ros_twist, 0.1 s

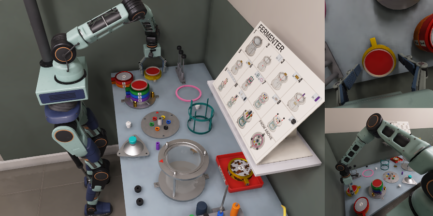R 475 281 29, 0 -1 -100, -100 0 0, 124. Base. Camera 235 -1204 1065, 15 73 -67, 98 -20 0

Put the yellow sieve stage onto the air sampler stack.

twist: {linear: {x: -0.001, y: 0.002, z: -0.028}, angular: {x: -0.02, y: 0.02, z: 0.01}}
gripper: {position: 0.084}
cmd_vel: {linear: {x: 0.000, y: 0.000}, angular: {z: 0.00}}
